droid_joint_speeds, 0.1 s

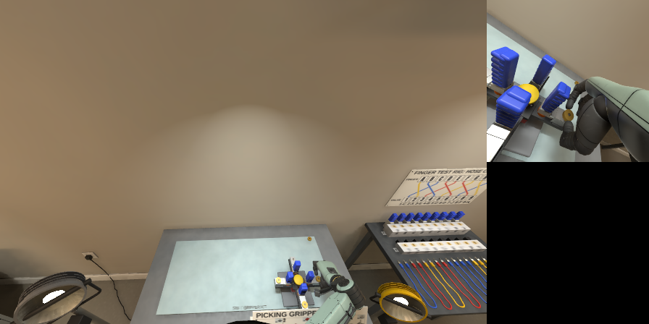R joints 52 10 76 31 -64 -59, 482 -335 108, 0 0 -100, 100 -2 0, 13, tips 18 34 128, 29 79 131, 8 54 84, -14 50 75. Torso joints 835. Base. Camera 117 6 1071, 80 5 -60, 7 -100 0

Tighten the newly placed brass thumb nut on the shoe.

[0.00, 0.00, 0.00, 0.00, 0.00, 0.00, 0.94, -0.013, 0.019, 0.001, 0.006, -0.016, -0.004, 0.000, 0.000, 0.000, 0.000, 0.000, 0.000, 0.000, 0.000, 0.000, 0.00]
